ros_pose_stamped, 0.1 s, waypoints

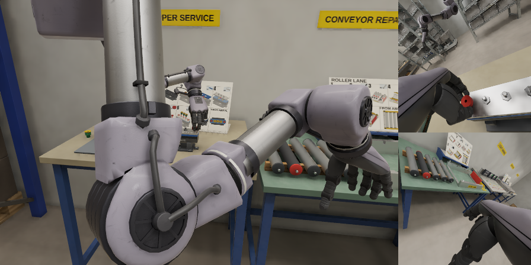R 401 -340 167, 0 0 -100, 100 0 0, 96, tips 15 -12 123, 26 105 124, 5 106 125, -16 106 122, -40 102 103. L 435 348 107, 1 0 -100, 25 97 0, 21, tips 15 -29 124, 22 -66 126, 5 -63 125, -12 -43 56, -28 -40 51. Base. Camera -66 -555 444, 47 82 -33, 87 -49 2
right_pose: {position: {x: 0.4012, y: -0.3399, z: 0.1668}, orientation: {x: 0.706, y: 0.709, z: 0.002, w: 0.001}}
right_gripper: {position: 0.0960}
right_thumb: {thumb_x: 0.0150, thumb_y: -0.0121, thumb_z: 0.1230}
right_index: {index_x: 0.0259, index_y: 0.1055, index_z: 0.1244}
right_middle: {middle_x: 0.0050, middle_y: 0.1064, middle_z: 0.1253}
right_ring: {ring_x: -0.0161, ring_y: 0.1062, ring_z: 0.1217}
right_little: {little_x: -0.0397, little_y: 0.1021, little_z: 0.1032}
left_pose: {position: {x: 0.4348, y: 0.3483, z: 0.1072}, orientation: {x: 0.126, y: 0.992, z: -0.001, w: 0.006}}
left_gripper: {position: 0.0208}
left_thumb: {thumb_x: 0.0148, thumb_y: -0.0288, thumb_z: 0.1240}
left_index: {index_x: 0.0222, index_y: -0.0661, index_z: 0.1257}
left_middle: {middle_x: 0.0050, middle_y: -0.0632, middle_z: 0.1249}
left_ring: {ring_x: -0.0118, ring_y: -0.0428, ring_z: 0.0560}
left_little: {little_x: -0.0277, little_y: -0.0398, little_z: 0.0512}
base: {forward: 0.0000, left: 0.0000, turn_left: 0.000}

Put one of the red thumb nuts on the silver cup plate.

right_pose: {position: {x: 0.4001, y: -0.3398, z: 0.1664}, orientation: {x: 0.705, y: 0.709, z: 0.002, w: 0.000}}
right_thumb: {thumb_x: 0.0150, thumb_y: -0.0120, thumb_z: 0.1231}
right_index: {index_x: 0.0259, index_y: 0.1054, index_z: 0.1244}
right_middle: {middle_x: 0.0050, middle_y: 0.1063, middle_z: 0.1253}
right_ring: {ring_x: -0.0161, ring_y: 0.1062, ring_z: 0.1218}
right_little: {little_x: -0.0397, little_y: 0.1020, little_z: 0.1032}
left_pose: {position: {x: 0.4340, y: 0.3478, z: 0.1058}, orientation: {x: 0.182, y: 0.983, z: -0.003, w: 0.001}}
left_gripper: {position: 0.0266}
left_thumb: {thumb_x: 0.0145, thumb_y: -0.0244, thumb_z: 0.1242}
left_index: {index_x: 0.0222, index_y: -0.0693, index_z: 0.1261}
left_middle: {middle_x: 0.0050, middle_y: -0.0664, middle_z: 0.1254}
left_ring: {ring_x: -0.0117, ring_y: -0.0429, ring_z: 0.0560}
left_little: {little_x: -0.0274, little_y: -0.0399, little_z: 0.0512}
base: {forward: 0.0000, left: 0.0005, turn_left: -0.001}
